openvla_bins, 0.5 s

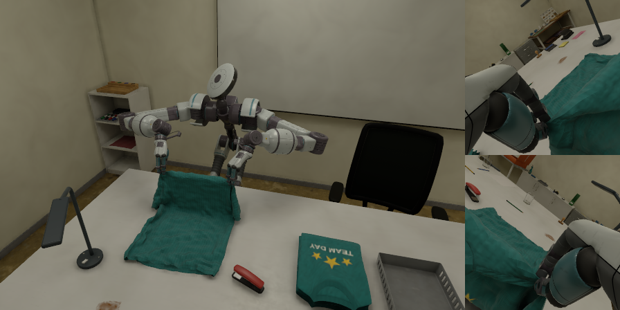R -381 86 1540, -1 97 24, 2 24 -97, 0, tips 22 53 151, 27 72 155, 6 65 153. L 1 140 1454, -14 95 26, 48 -16 86, 0, tips 21 -56 150, 29 -71 155, 6 -61 152. Base. Camera 1051, 1 -87 -49

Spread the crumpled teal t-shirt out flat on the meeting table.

128 128 128 128 128 128 0 128 128 128 128 128 128 128 128 128 128 128 128 128 128 128 0 128 128 128 128 128 128 128 128 128 128 128 128
